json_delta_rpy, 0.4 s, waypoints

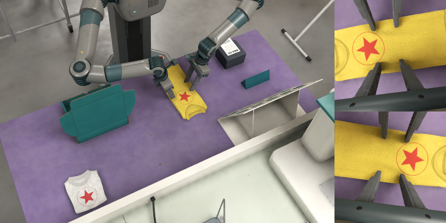R 575 -78 24, 0 29 -96, 100 0 0, 49. L 575 35 24, 0 -30 -96, -100 0 0, 49. Base. Camera 1621 -663 1669, -48 26 -84, 45 89 2

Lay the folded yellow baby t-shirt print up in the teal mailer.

{"right": {"position": {"x": 0.0, "y": 0.4, "z": -5.8}, "rotation": {"roll": -0.6, "pitch": -0.2, "yaw": 0.5}}, "left": {"position": {"x": 0.1, "y": 0.4, "z": -6.9}, "rotation": {"roll": 0.2, "pitch": 0.0, "yaw": -0.7}}, "base": {"forward": -0.2, "left": 0.2, "turn_left": 0.0}}
